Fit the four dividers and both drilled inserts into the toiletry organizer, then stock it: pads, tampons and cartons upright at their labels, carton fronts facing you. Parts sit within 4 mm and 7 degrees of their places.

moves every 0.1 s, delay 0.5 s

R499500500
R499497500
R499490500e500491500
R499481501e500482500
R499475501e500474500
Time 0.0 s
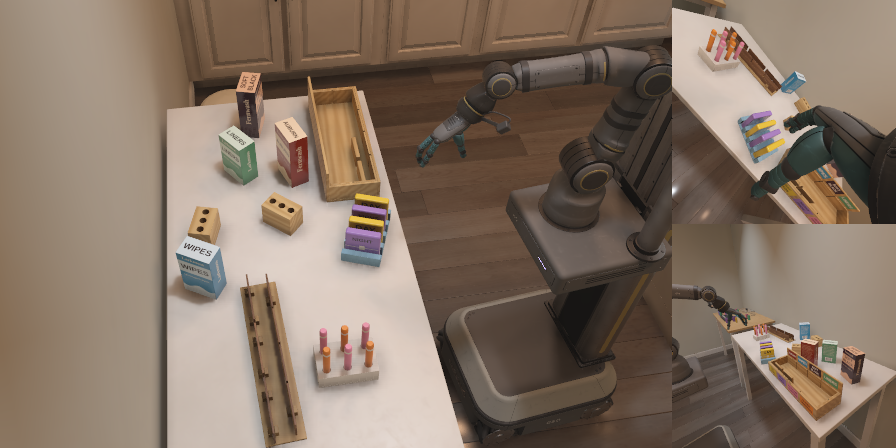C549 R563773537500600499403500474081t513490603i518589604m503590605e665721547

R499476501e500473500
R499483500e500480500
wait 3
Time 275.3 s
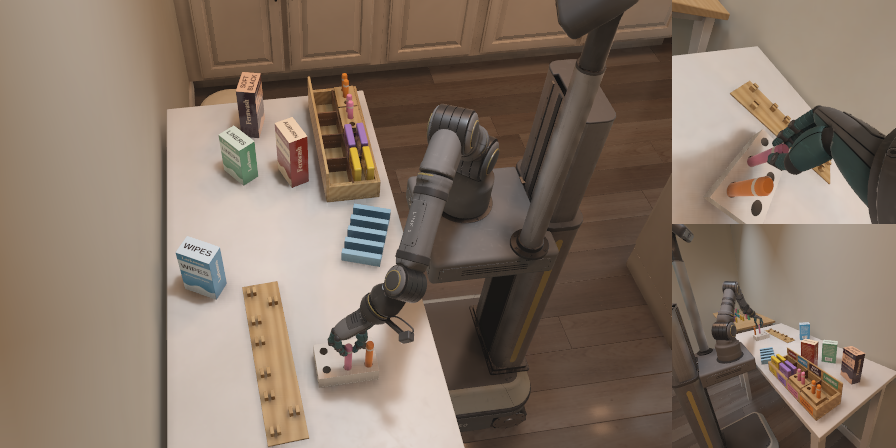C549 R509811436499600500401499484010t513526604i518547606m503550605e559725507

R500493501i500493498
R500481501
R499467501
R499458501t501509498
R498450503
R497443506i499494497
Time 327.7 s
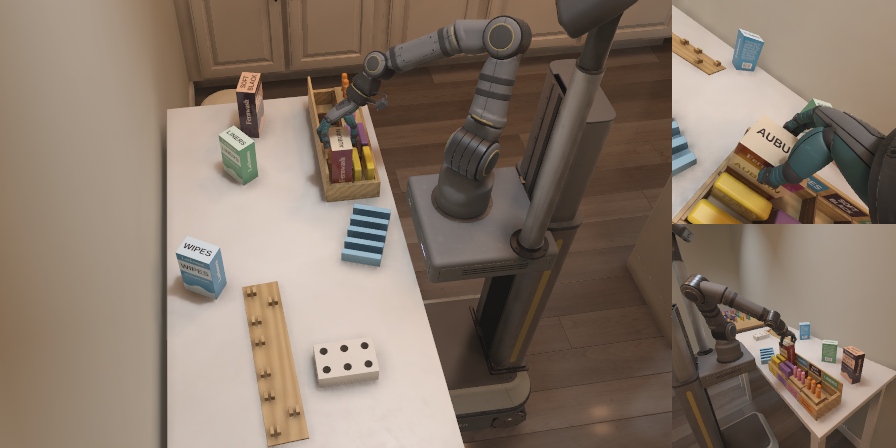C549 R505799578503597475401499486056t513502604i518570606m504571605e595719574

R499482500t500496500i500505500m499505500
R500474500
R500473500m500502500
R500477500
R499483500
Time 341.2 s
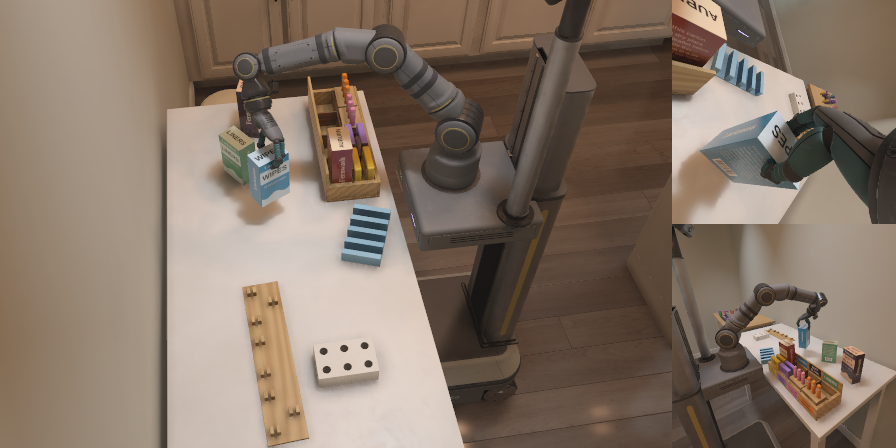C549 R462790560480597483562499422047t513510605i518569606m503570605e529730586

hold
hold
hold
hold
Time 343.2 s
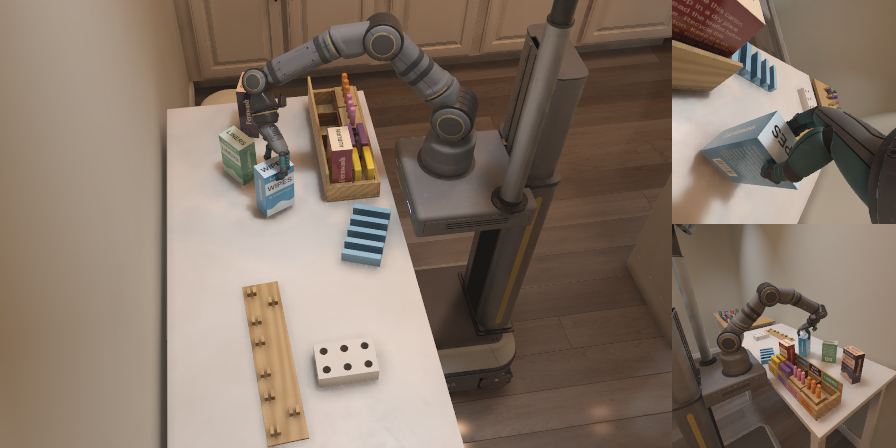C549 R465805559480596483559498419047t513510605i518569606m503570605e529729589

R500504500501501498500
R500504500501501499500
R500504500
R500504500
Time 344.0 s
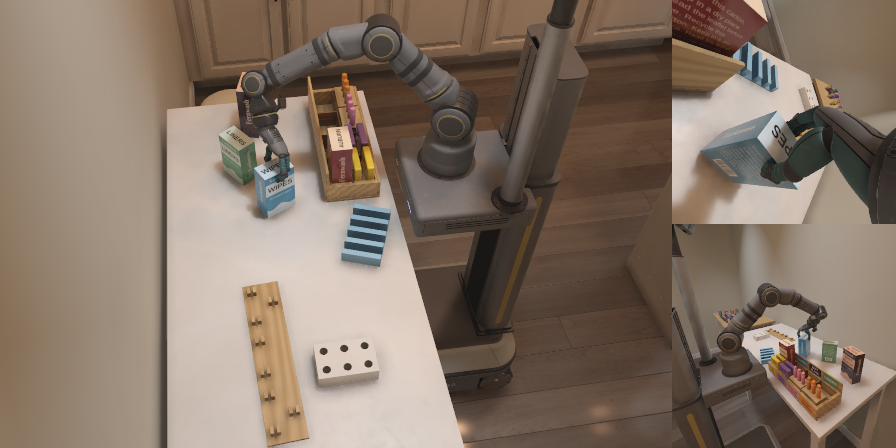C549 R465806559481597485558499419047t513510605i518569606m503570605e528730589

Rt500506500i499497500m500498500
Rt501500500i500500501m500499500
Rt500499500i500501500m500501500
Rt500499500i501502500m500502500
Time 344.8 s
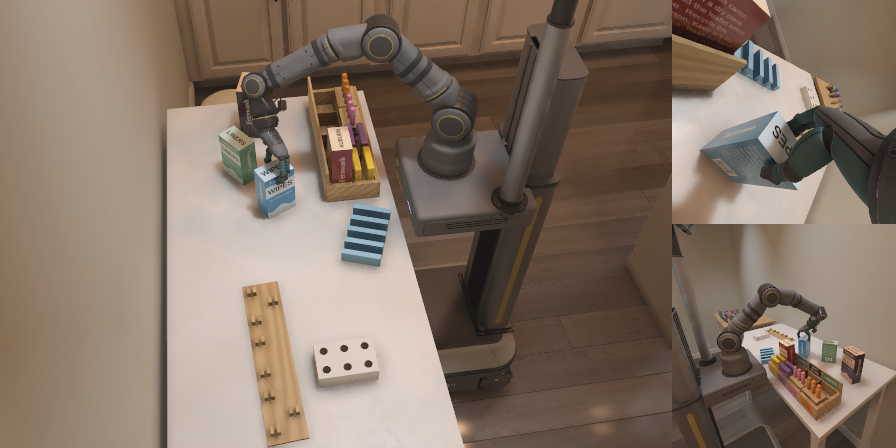C549 R465808559481597485558499419050t513508605i518571606m503571605e528730589

hold
hold
hold
hold
hold
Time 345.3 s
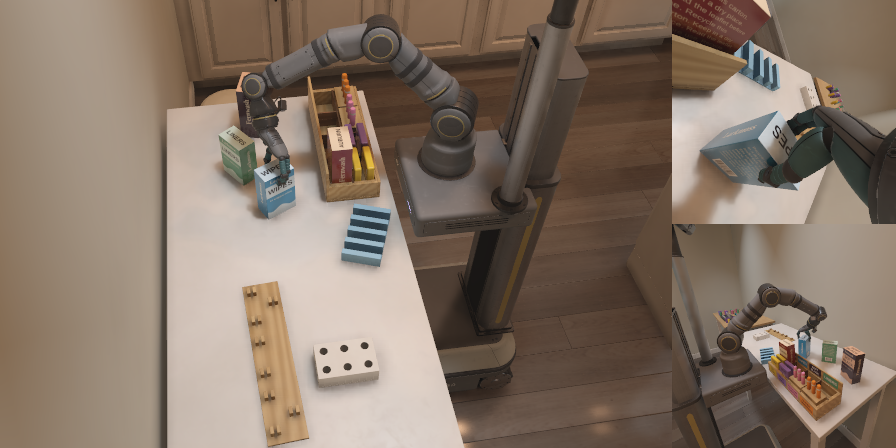C549 R465808559481597485558499419065t513500605i518578606m503578605e528730589

hold
R500490501
R500480501
R499473502500502500500
R497475503500505499500
R493481508501511498500
R489486512501517497500
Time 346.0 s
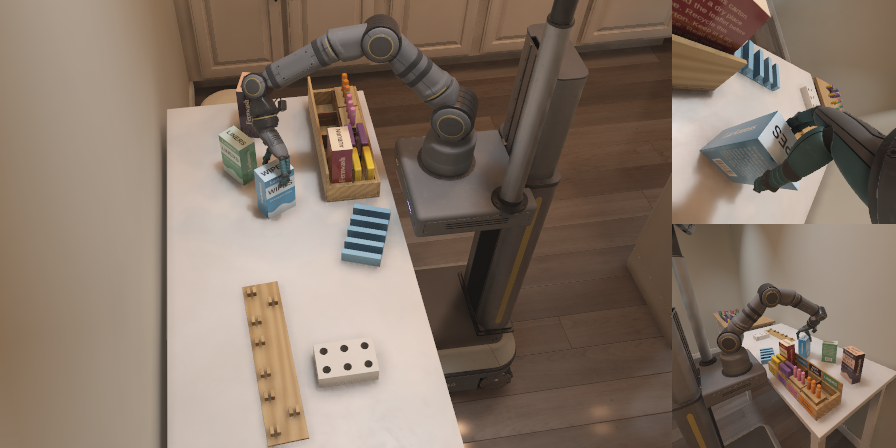C549 R465807559481597485558499419074t513496605i518582605m503582605e528730589

R486491516502521497500
R485493516502523497500
R485495517502523497500
R485497517501523496500
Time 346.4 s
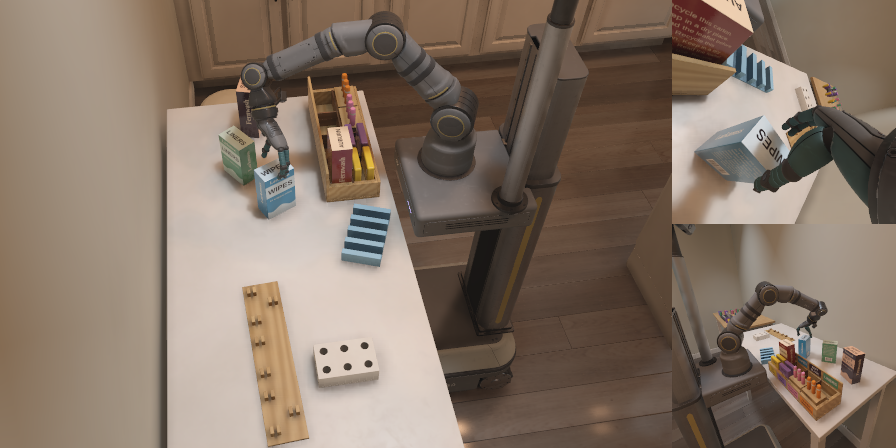C549 R464799560481597486554499416074t513496605i518582605m503582605e530728589

R485497517501523496500
R484498517500523496500
R484498517501523497500
R484498516500523497500
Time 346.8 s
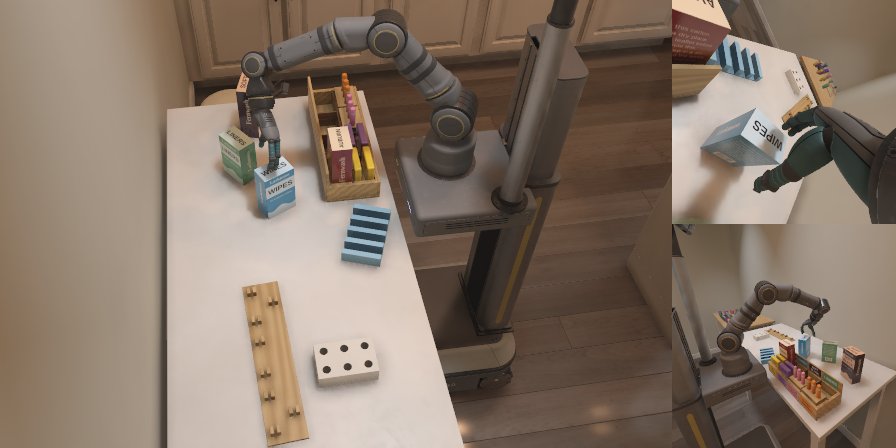C549 R460797565482598493532499405074t513496605i518582605m503582605e531727590

R484498517500523496500
R484498517500523496500
R484499517499523496500
R484499517499523497500
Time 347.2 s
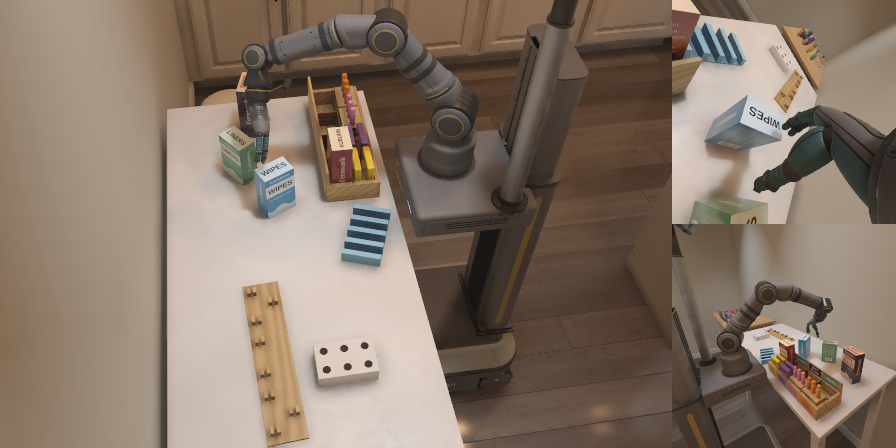C549 R455796571486599498507499400074t513496605i518582605m503582605e531727590

R485499517499523497500
R484499518499523497500
R484499517499523496500
R484500517498523496500
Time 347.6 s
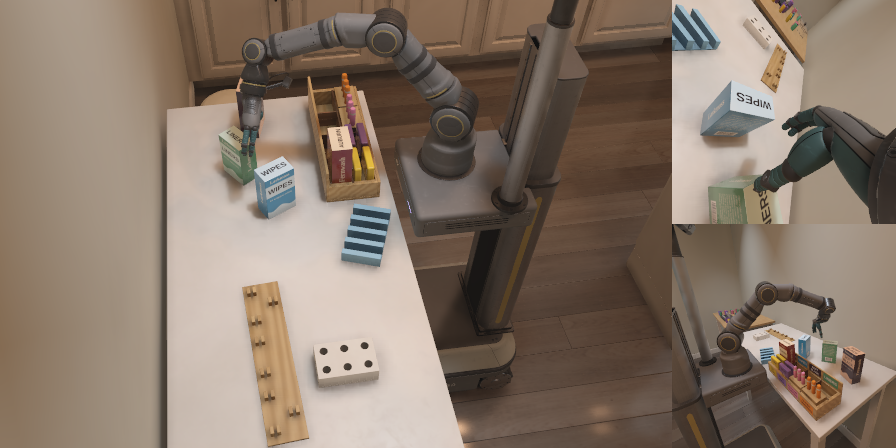C549 R450796576490599501480499402074t513496605i518582605m503582605e531728591

R484502517498523497500
R485503517498523497500
R487506515498519498500
R490509511499515498500
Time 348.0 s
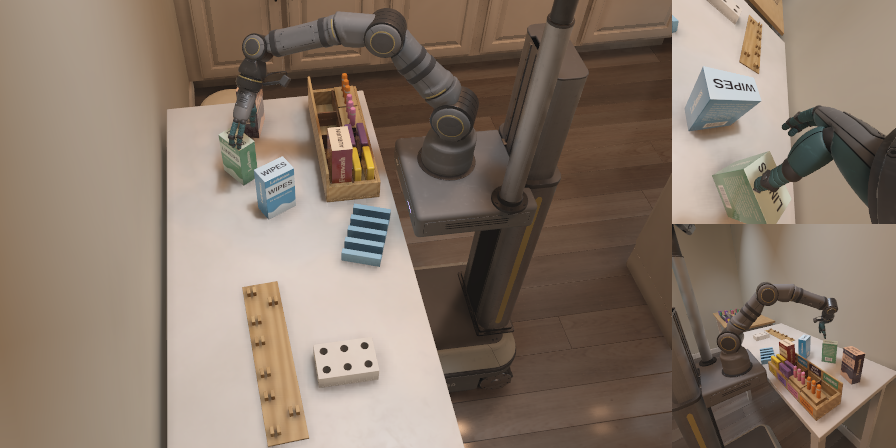C549 R445795582494600502456499410074t513496605i518582605m503582605e530728591

R494508507499509499500
hold
hold
hold
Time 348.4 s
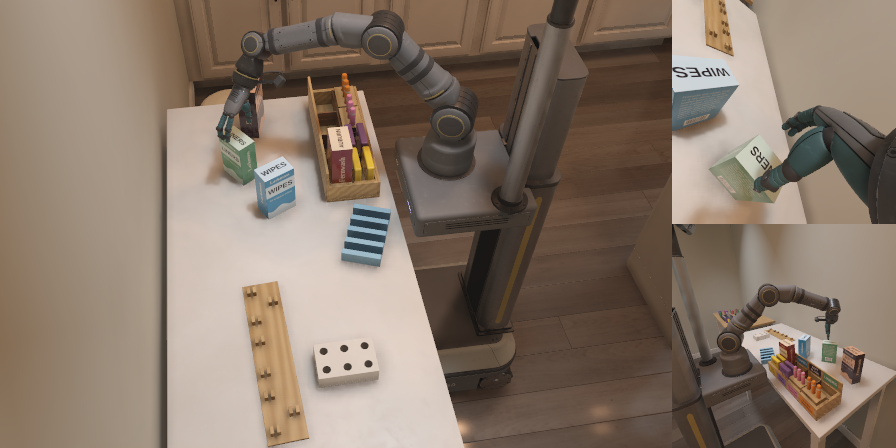C549 R440796587499600501437500423074t513496605i518582605m503582605e529729591

R500500500
R500502500
R500505500
R500507501
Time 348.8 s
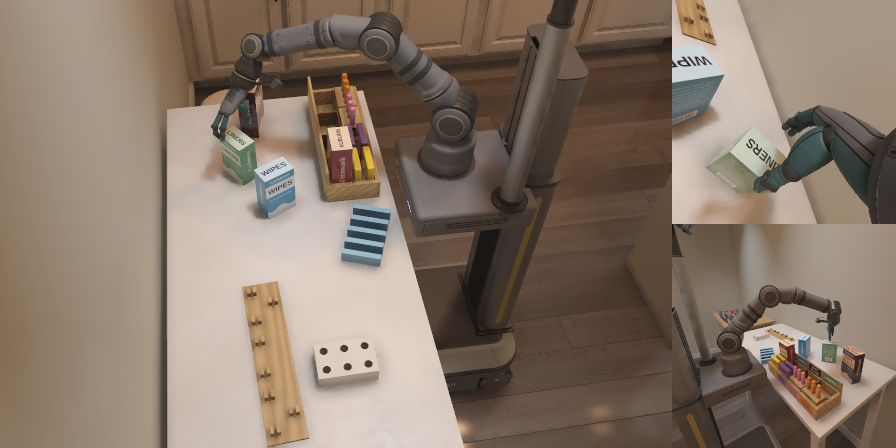C549 R439798589500600500429500430074t513496605i518582605m503582605e528731591

R500507501
R500507501
R500507500
R500507500
R500507500
R500507501
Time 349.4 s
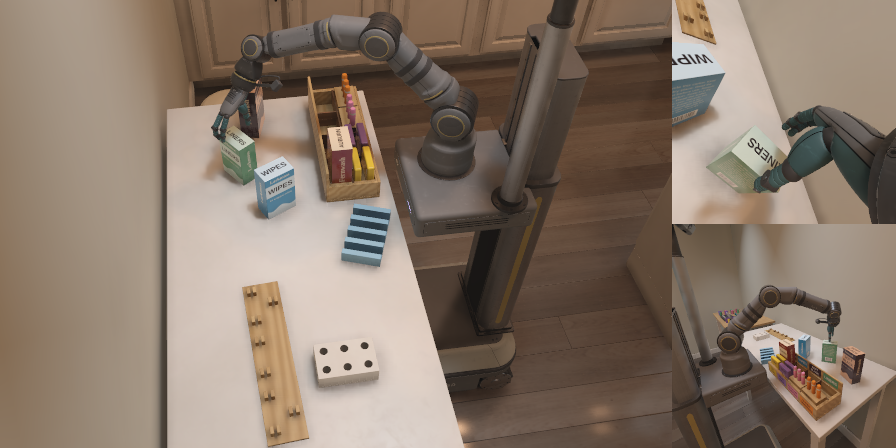C549 R439800589500600500429500430074t513496605i518582605m503582605e528731592

R500508501
R500508501
R500507500
R500507500
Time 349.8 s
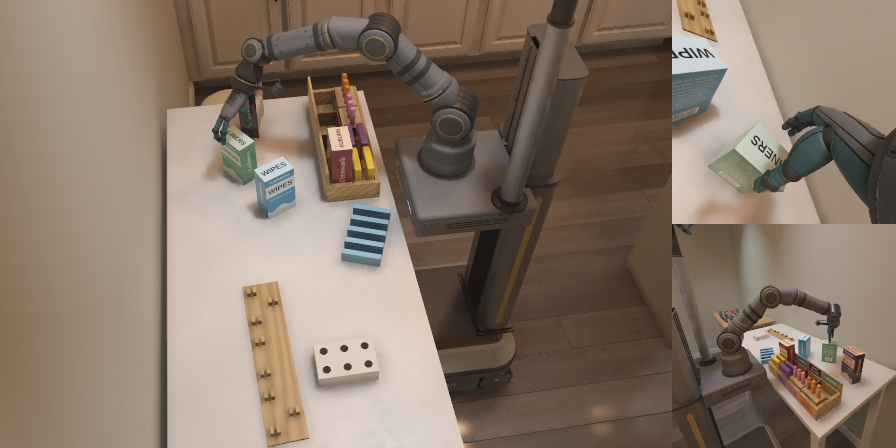C549 R439802589500600500429500430074t513496605i518582605m503582605e527732592

R500507500
R500508500
R500508500
R500507500
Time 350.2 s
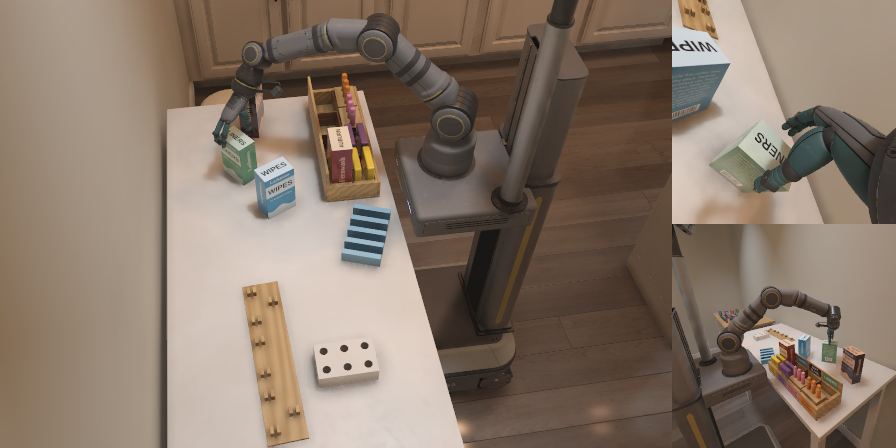C549 R439805589500600500429500430074t513496605i518582605m503582605e527732592

R500506500
R500505500
hold
hold
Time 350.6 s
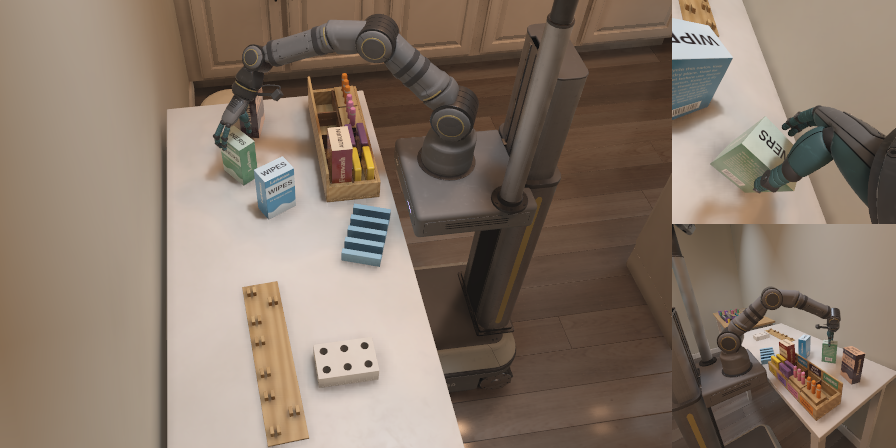C549 R439807589500600500429500430074t513496605i518582605m503582605e526733593

hold
Rt500501500i500498500m500498500
Rt500505500i500494500m500495500
hold
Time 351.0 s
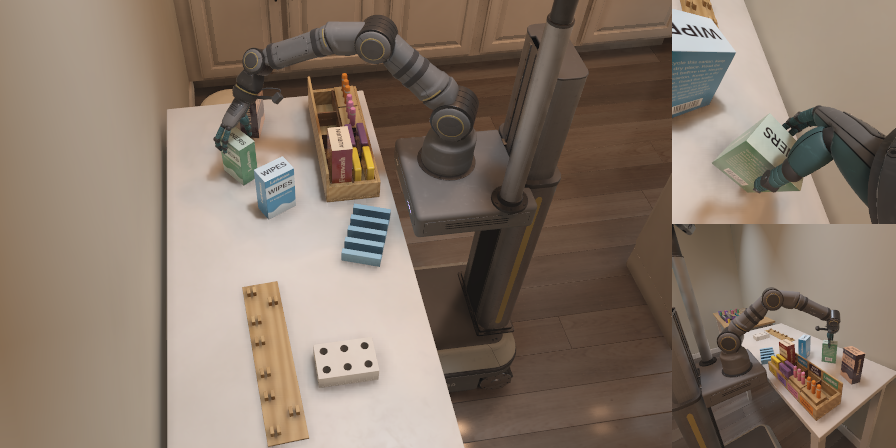C549 R439810589500600500429500430074t513496605i518582605m503582605e526734593

Rt500504500i500495500m500495500
Rt500504500i500494500m500495500
Rt500504500i500494500m500495500
Rt500504500i500494500m500495500
Rt500504500i500494500m500495500
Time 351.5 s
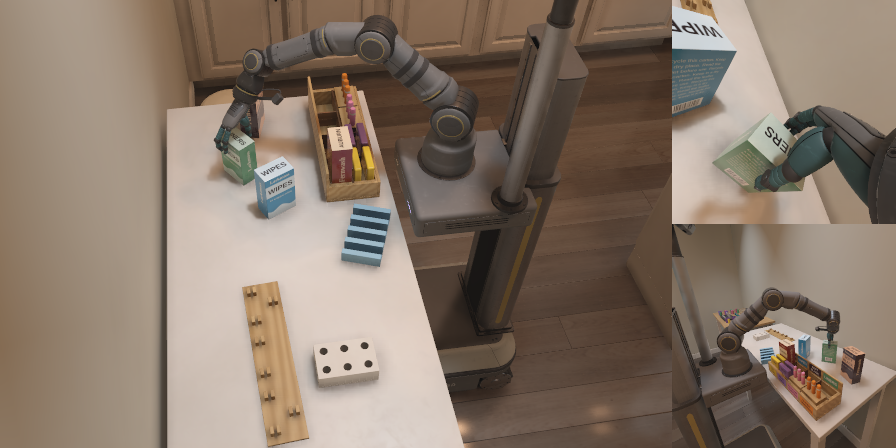C549 R439810589500600500429500430066t513500605i518577605m503579605e526734593

Rt500504500i500495500m500495500
Rt500504500i500495500m500495500
Rt500499500i499500500m500495500
Rm500495500
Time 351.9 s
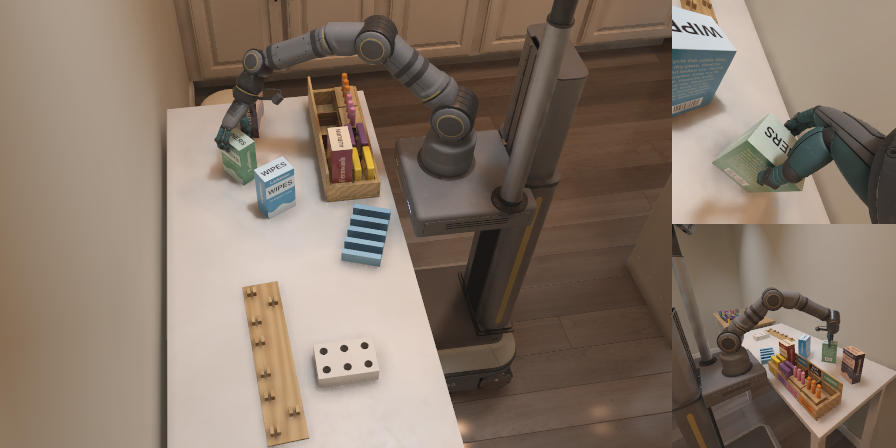C549 R439810589500600500429500430056t513504605i518571605m503573605e526734593

Rt500503500i500498500m501500500
Rt500509500i500495500
Rt501514499i500493499m500499499
Ri500493499m500497499
Ri500492499m500495499
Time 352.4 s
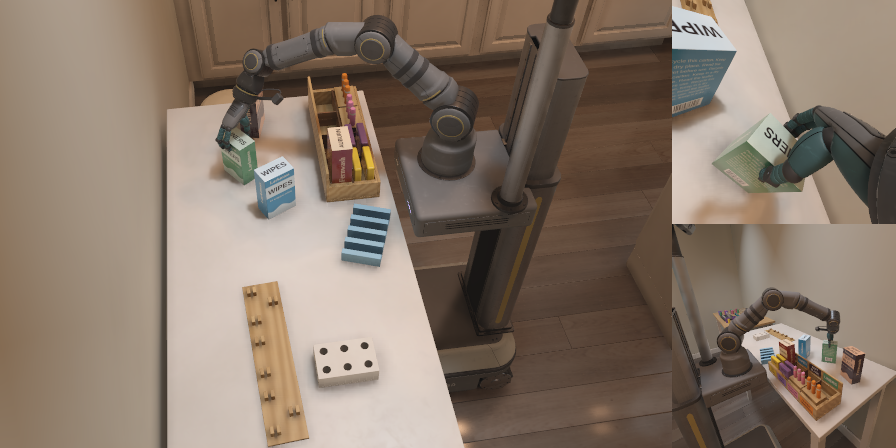C549 R439810589500600500429500430050t513505605i518567605m503568605e526734593

Ri500491499
hold
hold
R500486500
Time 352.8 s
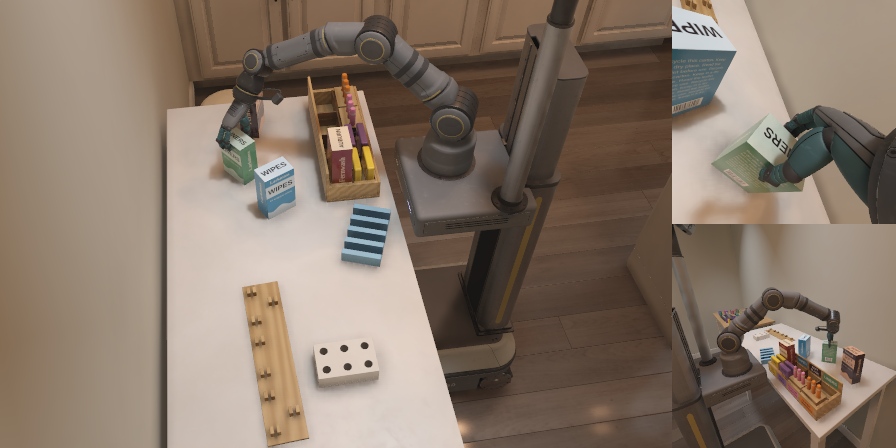C549 R439810589500600500429500430047t513507604i518566605m504567605e526734593

R501471501500501500500
R502453503500504500500
R505445505500509500500
R508445508500515500500
R511452510500519500500
R512462512500523500500
R512470513500524500500
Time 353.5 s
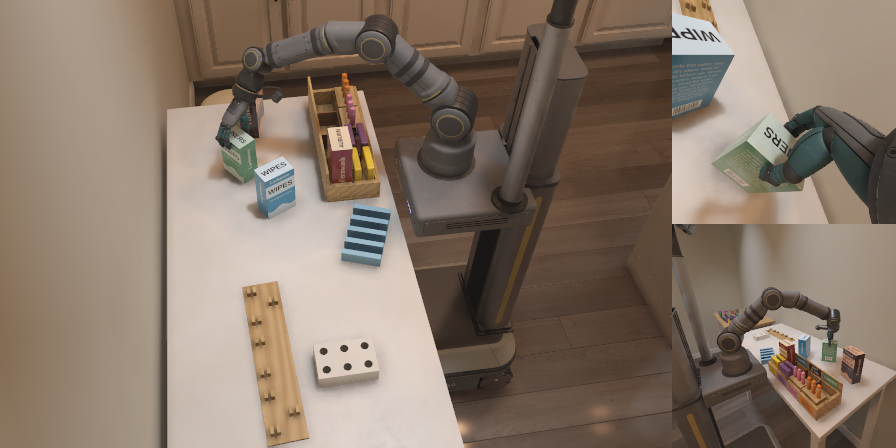C549 R439805589500600500428500430047t513507604i518566605m504567605e528731592

R512477514500525500500
R513481514500525500500
R513485514500525500500
R513487513500524500500
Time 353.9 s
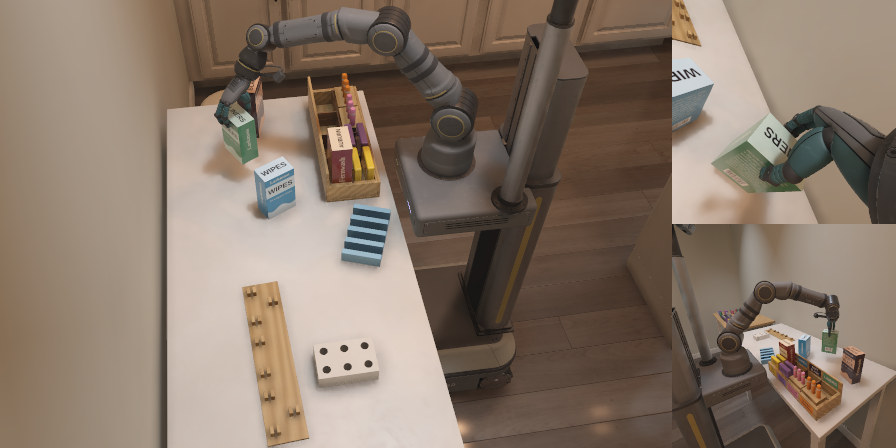C549 R441788592500600500418500443047t513507604i518566605m504567605e536723589

R513490514500524500500
R513491514500525500500
R513493513500525500500
R512494513500525500500
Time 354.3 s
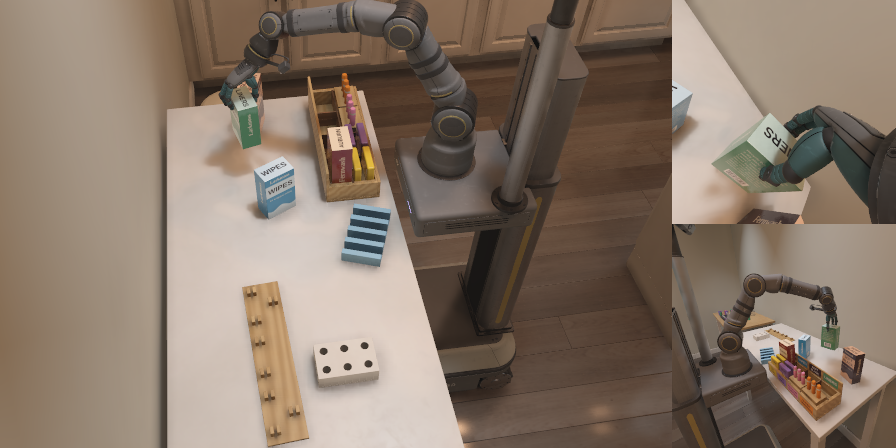C549 R445781595500600500407500464047t513507604i518566605m504567605e542719586

R512495513500525500500
R512495514500525500500
R513496513500525500500
R512496513500525500500
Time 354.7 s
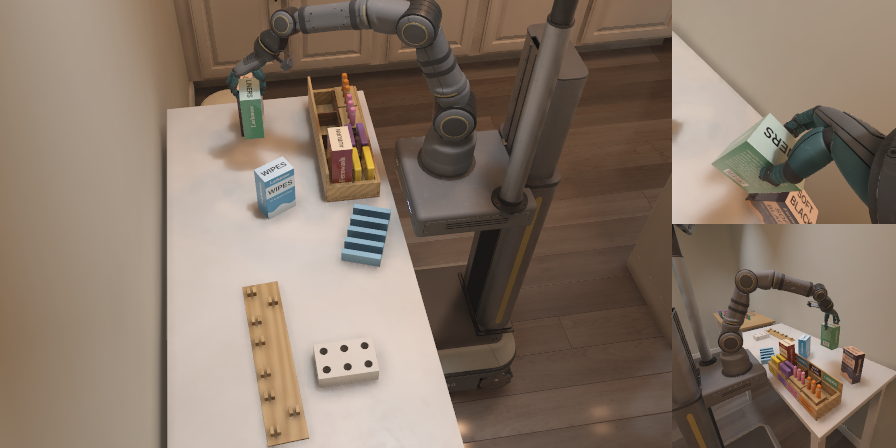C549 R450777600500600500400500495047t513507604i518566605m504567605e550714582

R512497513500525500500
R512498514500525500500
R513499514500525500500
R513499514500525500500
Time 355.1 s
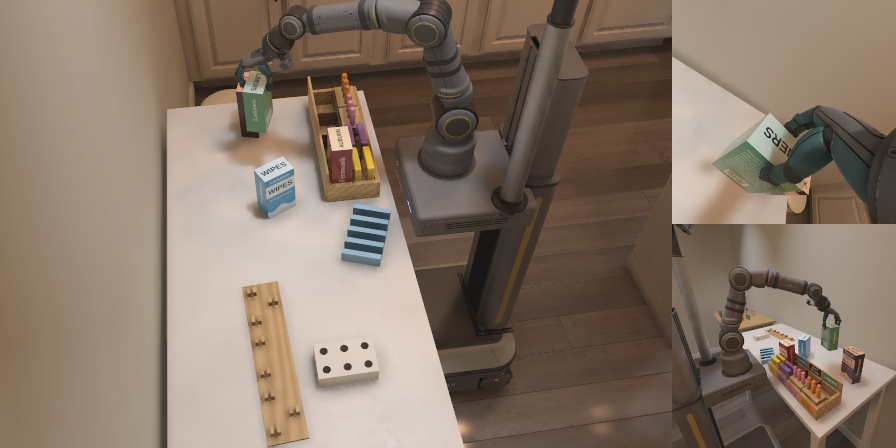C549 R454776605500600500403500523047t513507604i518566605m504567605e554713580

R512498513500525500500
R512499514501525500500
R512499513500525500500
R512500514500525500500
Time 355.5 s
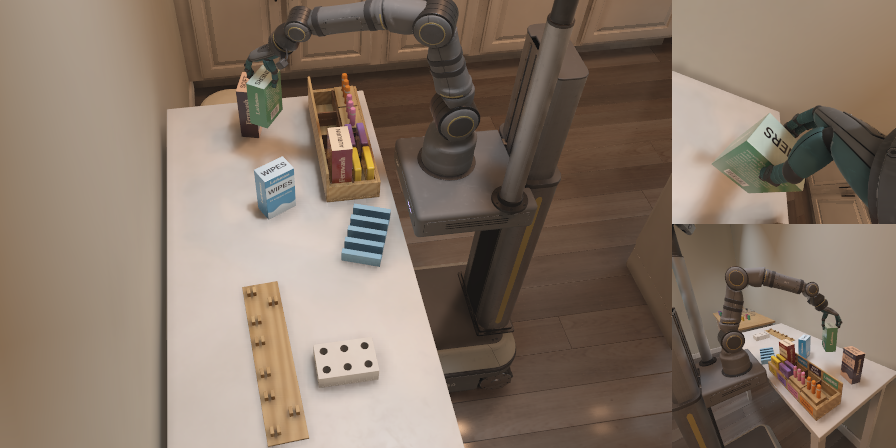C549 R458775609500600500413500550047t513507604i518566605m504567605e557712578

R512499514500525500500
R513500514500525500500
R513499514500525500500
R513500513500525500500
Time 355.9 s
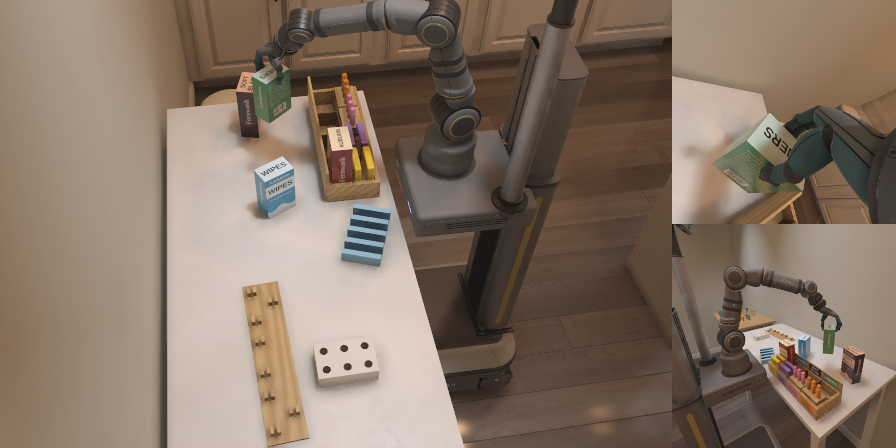C549 R462774614500600500430500572047t513507604i518566605m504567605e557712578

R512500514500525500500
R512500514500525500500e488504493
R512500514500525499500
R513500514500525499500
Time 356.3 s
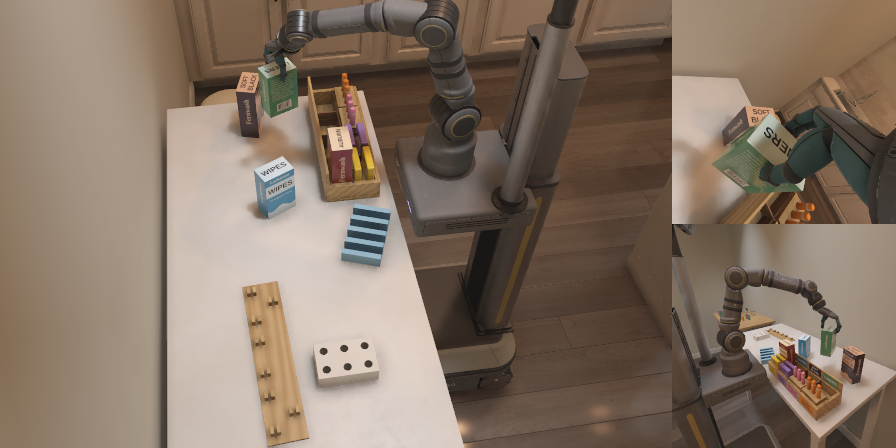C549 R466774618500600500453500588047t513507604i518566605m504567605e556712577

R513500514501524499500
R513500514500524500500t502512499
R513500514500525500500
R513500514500525500500
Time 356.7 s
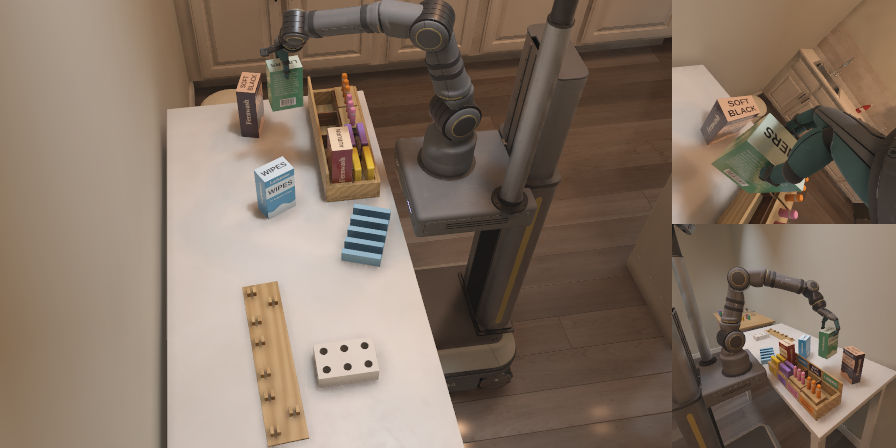C549 R471775623500600500480500598047t513507604i518566605m504567605e552713575

R513500514500525500500
R513500515500525500500
R512500514500525500500
R513500514500525499500
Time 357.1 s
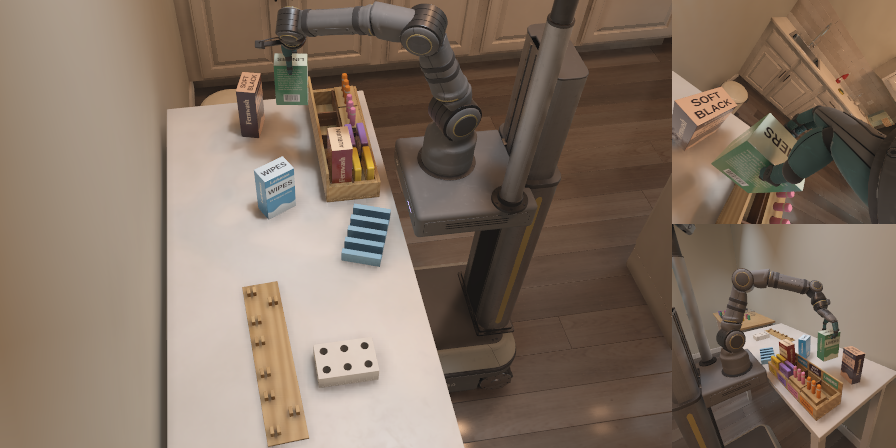C549 R475775627500600500508500600047t514507604i518566605m504567605e548715574

R513500514500525499500
R513500514500525499500
R513500514500525500500t500512499
R513501514500525500500
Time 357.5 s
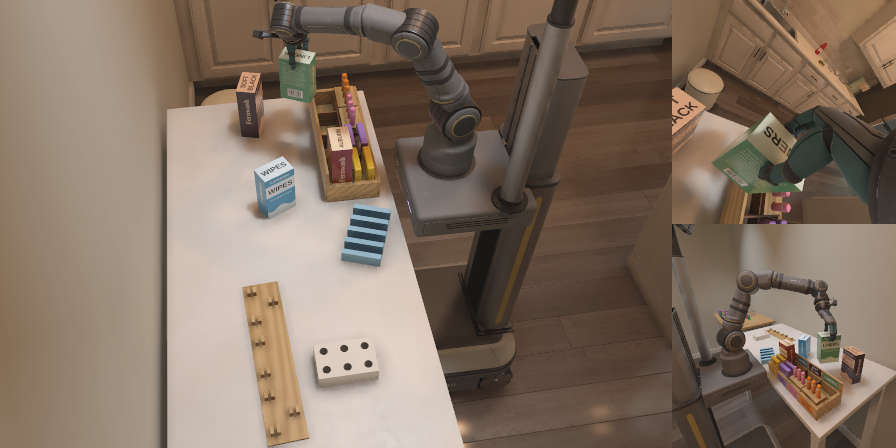C549 R479775631500600500536500593047t514507604i518566605m504567605e543718574

R513501514501524500500
R513501514500524500500
R513501514500524500500
R514501514500525500500
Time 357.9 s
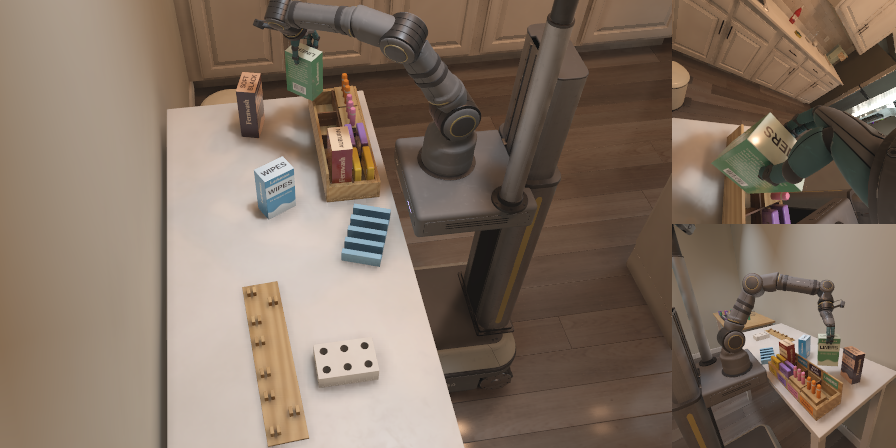C549 R483775636501600500561499580047t514507604i518566605m504567605e537721575

R513502514500525500500
R513503514500525500500
R513504514500525500500
R513506514500524500500
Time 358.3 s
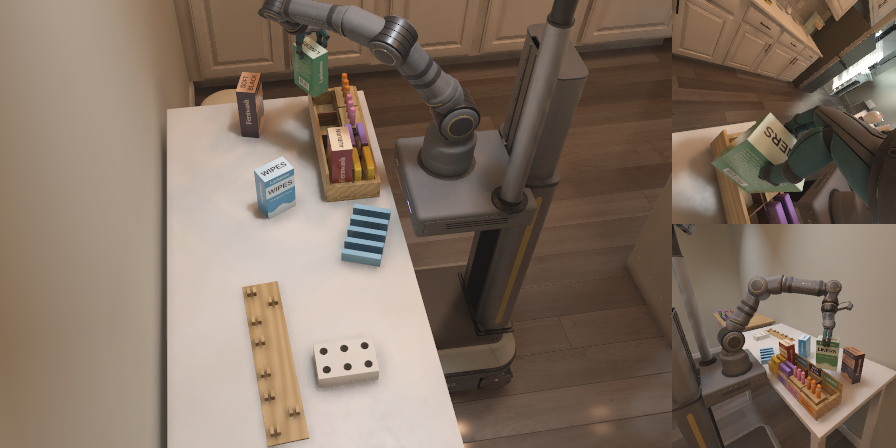C549 R488775640501600500580499560047t514507604i518566605m504567605e532725579

R510513511500519500500t499512499
R507521507500512500500
R503530503
R501535501500502500500
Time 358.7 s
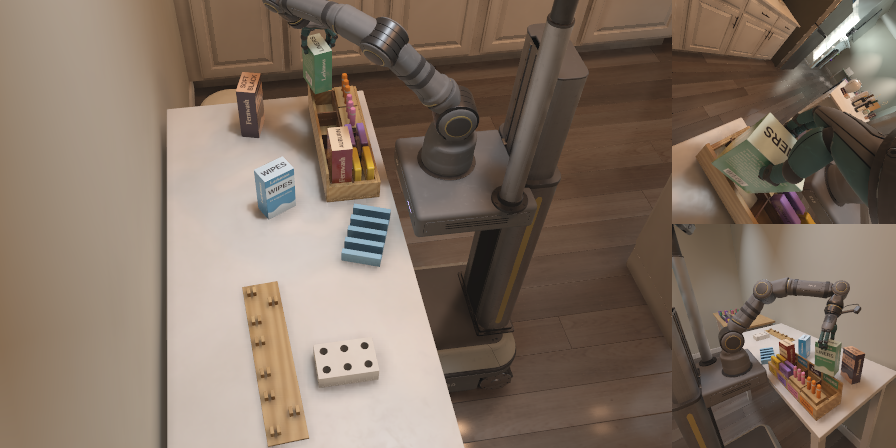C549 R492776645501600500594499535047t514507604i518566605m504567605e528729584

R500533500
R500526500
R500515499
R500507500
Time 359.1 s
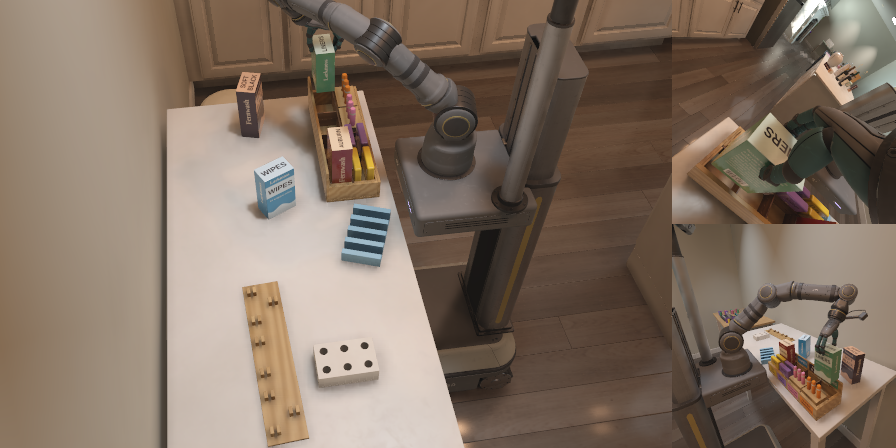C549 R495781648501600500599499515047t513507604i518566605m504567605e526732587

hold
hold
hold
hold
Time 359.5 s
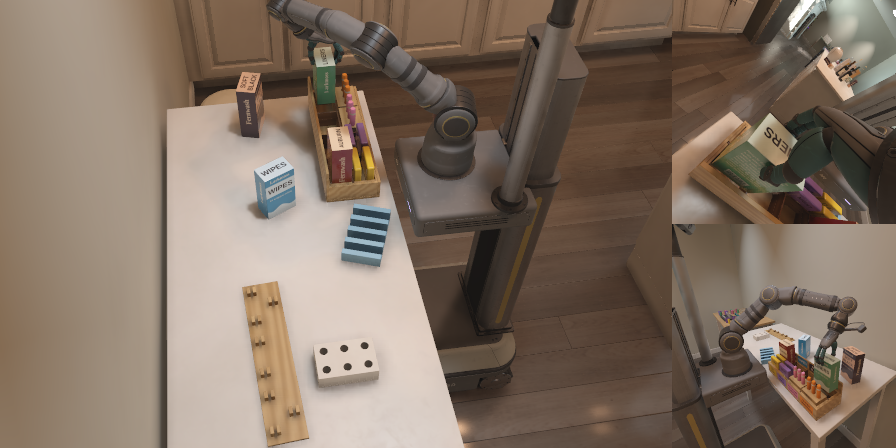C549 R495791648501600500599499514047t513507604i518566605m504567605e524734587

R500501500t501512500
R500503499
R500505499
R500506499500501500500
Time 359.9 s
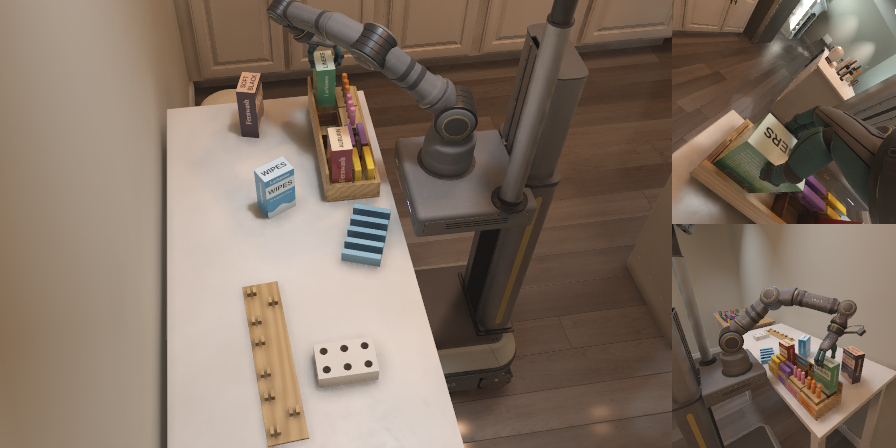C549 R495792648501600500599499514047t513507604i518566605m504567605e524734587

R500506499
R500507500
R500507500
R500507500
R500507500
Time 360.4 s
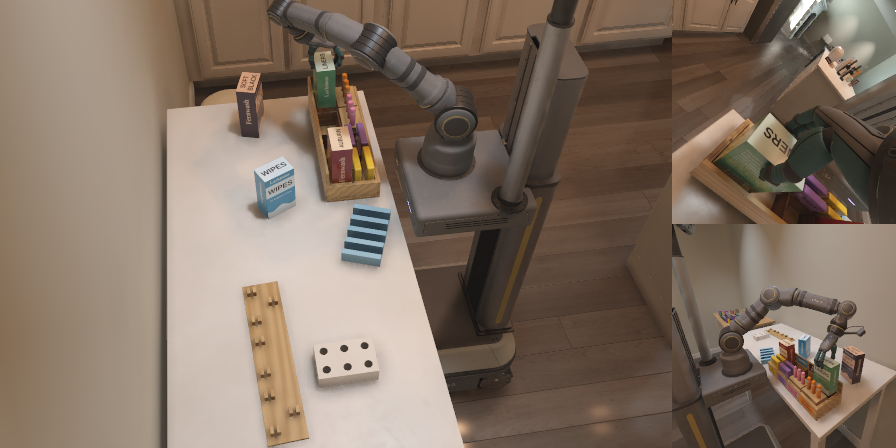C549 R495793648501600500599499514047t513507605i518566605m504567605e524734587

R500507500
R500507500
R500507500
R500507500
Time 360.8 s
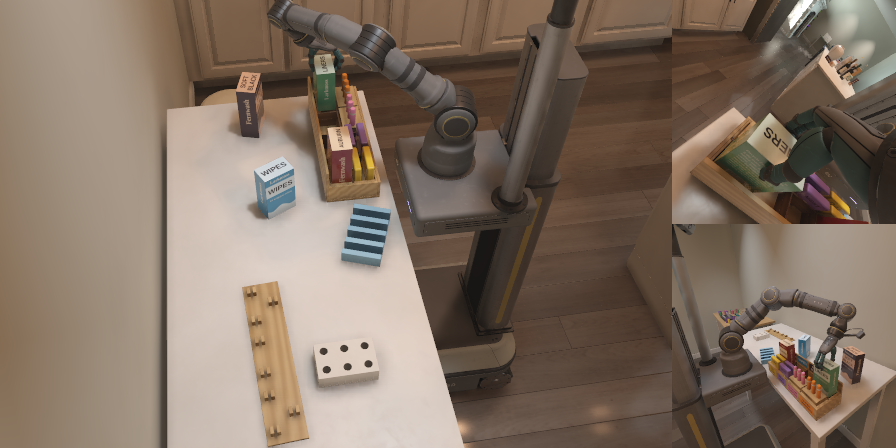C549 R495796648501600500599499513047t513507605i518566605m504567605e523735587

R500507500
R500507500
R500507500t502512499m499497500
R499507500
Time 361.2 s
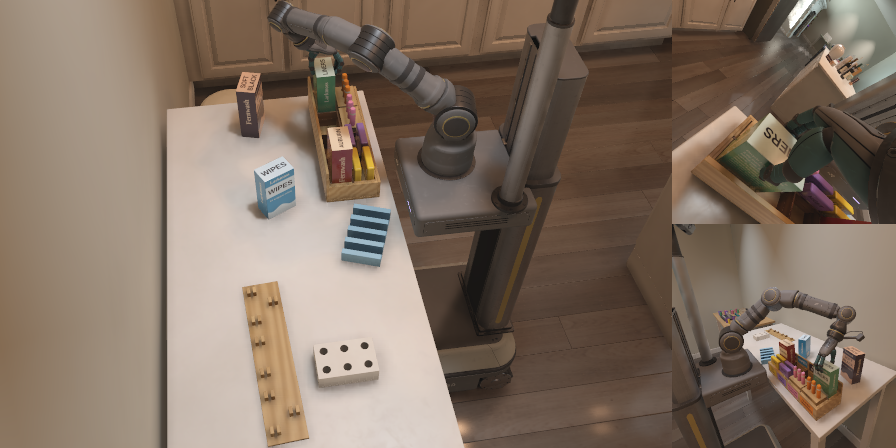C549 R496798648501600500599499513047t513507605i518566605m504567605e523736587

R499507500
R500507500
R500506500
R500506500
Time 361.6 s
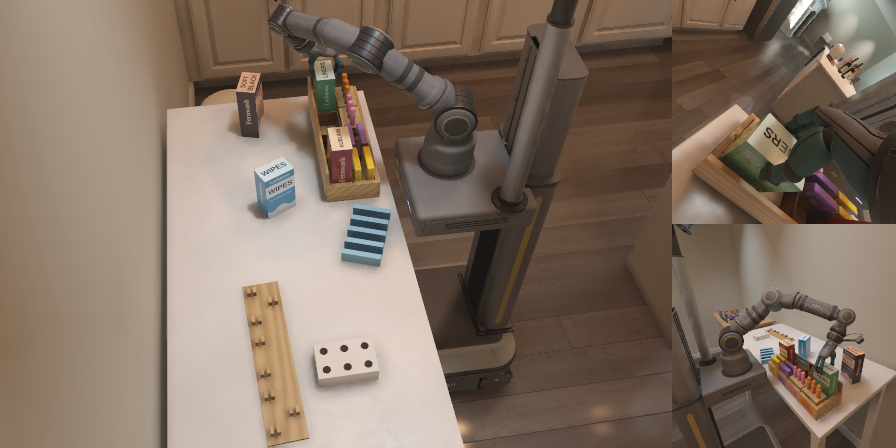C549 R496801648501600500599499513047t513507605i518566605m504567605e522736587

R500506500
R500507500
R500507500
R500507500
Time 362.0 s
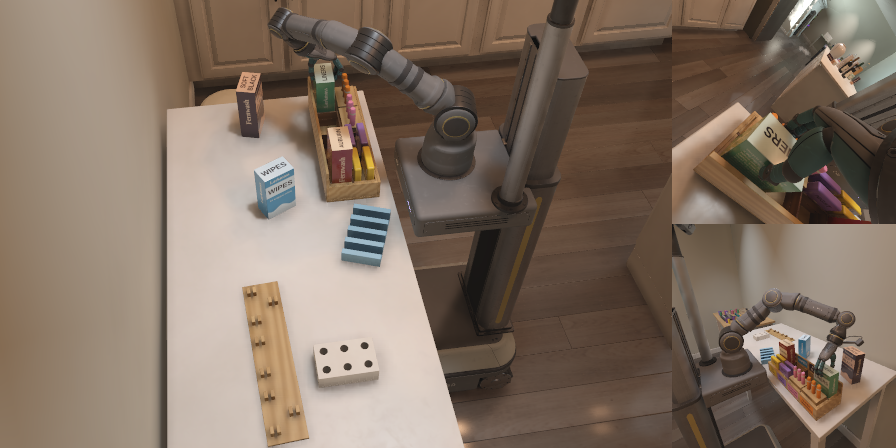C549 R495803648501600500599499513047t514507605i518566605m503567605e521737587

R500506500t500512499
R500506500
hold
R500503500
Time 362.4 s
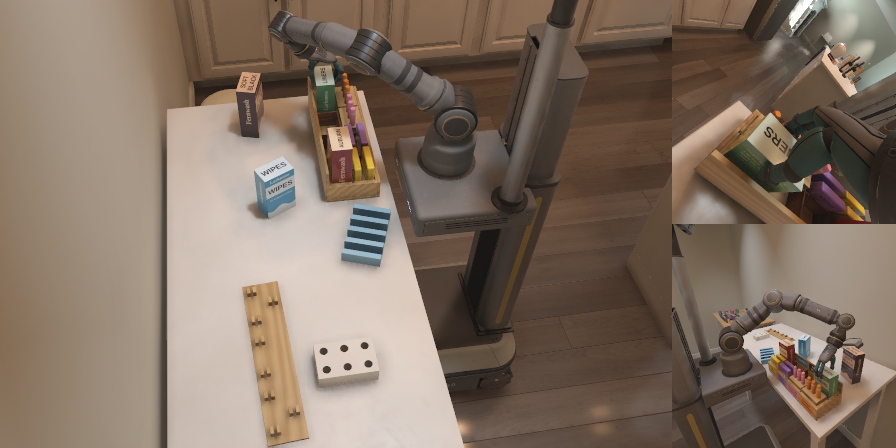C549 R495805648501600500599499513047t514507605i518566605m503567605e521738587

hold
hold
hold
Rt500507500i500495500m500498500
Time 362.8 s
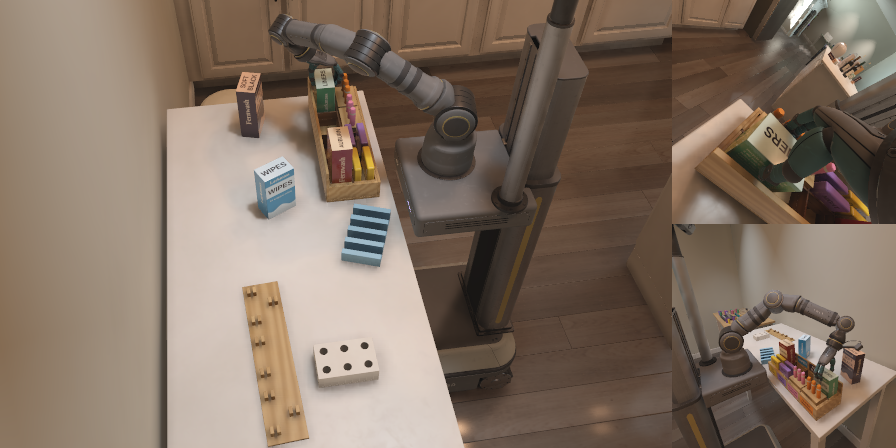C549 R495807648501600500599499513047t514507605i518566605m503567605e520739587

Rt500501500i500499500m500499500
Rt500499500i500501500m500501500
Rt500499500i500501500m500502500
Rt500498500i500502500m500503500
Rt500498500i500502500m500503500
Rt500493500i500510500m500509500
Rt499495500i500509500
Rt499498500
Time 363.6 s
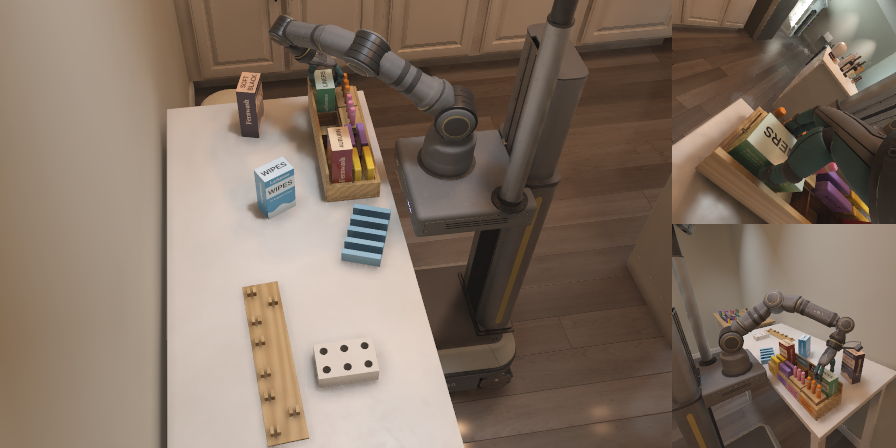C549 R496808648501600500599499513051t514505605i518568605m503569606e520739587

hold
hold
hold
R500488500t500495500i500505500m501505500
R500478500
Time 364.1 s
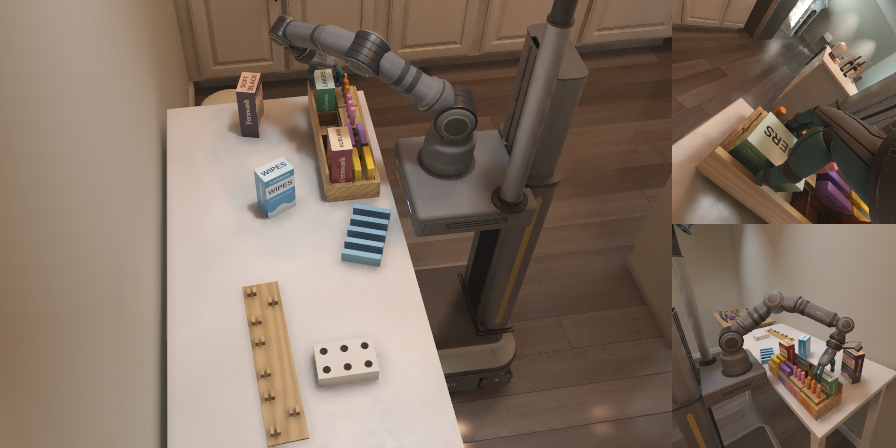C549 R495808648501600500599499513064t513500605i518577606m503577606e520739587

R498471500500498500500t500496500
R496473499500495500500
R492479498500488500500
R489484497500482500500
R486489496500478500500
